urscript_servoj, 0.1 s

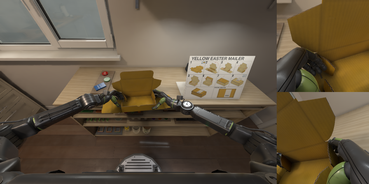R joints 33 51 -62 97 138 -10 -13, 486 -91 887, -1 92 -38, 100 4 6, 96, tips 14 -21 117, 22 121 115, 5 116 121, -13 119 114, -27 107 100. L joints 44 56 -66 113 42 -35 78, 475 112 889, 1 -64 -77, -100 0 -1, 54, tips 5 -1 124, 21 -70 125, 4 -70 125, -12 -72 122, -28 -75 110. Torso joints 440. Base. Head 0 49. Camera 100 0 1407, 66 0 -75, 0 -100 0
servoj([0.5828, 0.8952, -1.0843, 1.6948, 2.4140, -0.1752, -0.2282]) # right
rq_move(0) # right
set_thumb([0.014, -0.021, 0.117]) # right
set_index([0.022, 0.121, 0.115]) # right
set_middle([0.005, 0.116, 0.121]) # right
set_ring([-0.013, 0.119, 0.114]) # right
set_little([-0.027, 0.107, 0.100]) # right
servoj([0.7635, 0.9695, -1.1538, 1.9769, 0.7356, -0.6161, 1.3553]) # left
rq_move(111) # left
set_thumb([0.005, -0.001, 0.124]) # left
set_index([0.021, -0.070, 0.125]) # left
set_middle([0.004, -0.070, 0.125]) # left
set_ring([-0.012, -0.072, 0.122]) # left
set_little([-0.028, -0.075, 0.110]) # left
set_torso([0.440])
set_base([0.000, 0.000, 0.0000])
set_head([-0.0011, 0.8483])

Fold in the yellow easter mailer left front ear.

servoj([0.5852, 0.8876, -1.0974, 1.6965, 2.4117, -0.1642, -0.2233]) # right
set_thumb([0.014, -0.020, 0.117]) # right
set_index([0.023, 0.117, 0.117]) # right
set_middle([0.004, 0.106, 0.124]) # right
servoj([0.7676, 0.9234, -1.1594, 1.9621, 0.7244, -0.6232, 1.3512]) # left
rq_move(133) # left
set_thumb([0.015, -0.009, 0.126]) # left
set_index([0.021, -0.069, 0.125]) # left
set_middle([0.004, -0.070, 0.124]) # left
set_ring([-0.012, -0.073, 0.122]) # left
set_little([-0.028, -0.076, 0.109]) # left
set_base([0.000, 0.000, -0.0003])
